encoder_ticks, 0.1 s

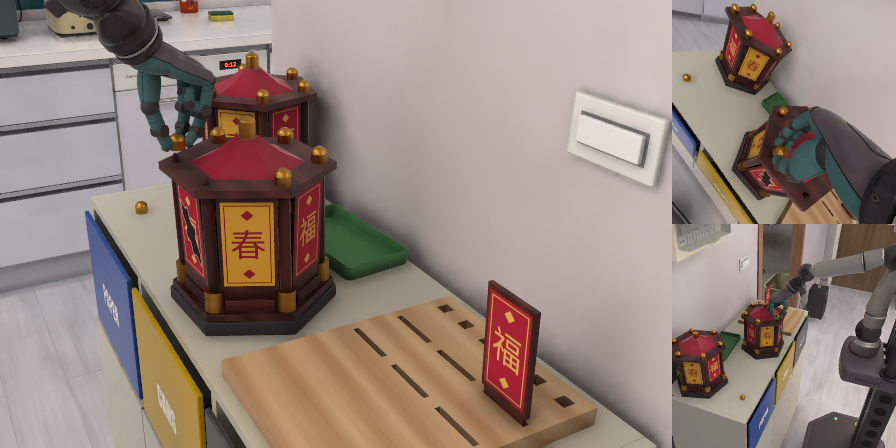R joints 48 -4 49 113 25 36 -35, 474 71 1136, 1 0 -100, 94 35 1, 12, tips 15 32 124, 23 59 125, 6 60 125, -10 43 56, -22 42 51. Torso joints 699. Base. Camera 155 -830 1450, 48 77 -42, 85 -52 2
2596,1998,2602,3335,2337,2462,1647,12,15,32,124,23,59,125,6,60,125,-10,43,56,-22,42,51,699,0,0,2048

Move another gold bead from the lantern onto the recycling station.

2584,2016,2673,3295,2214,2462,1829,0,17,44,121,22,51,123,6,53,122,-10,43,56,-21,41,52,699,0,0,2048
